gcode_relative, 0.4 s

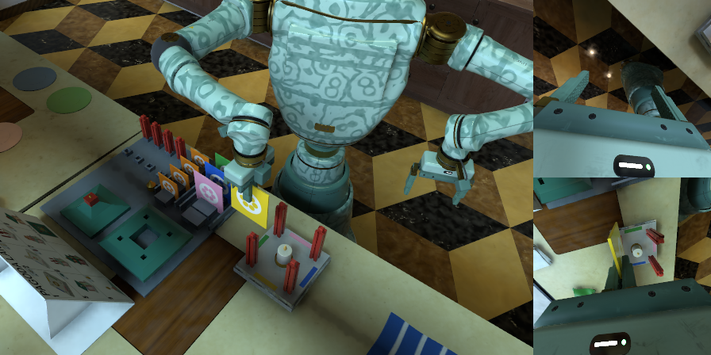R 528 -130 287, -1 0 -100, -91 41 1, 3. L 348 296 217, -1 -1 -100, 0 -100 1, 110. Base. Camera 1108 12 1009, -66 -12 -74, -23 97 5

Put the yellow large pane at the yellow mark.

T1 G91 G1 X37.6 Y60.4 Z-8.0 A0.0 B0.0 C0.0 S0.0
T2 G91 G1 X0.3 Y-0.1 Z-0.3
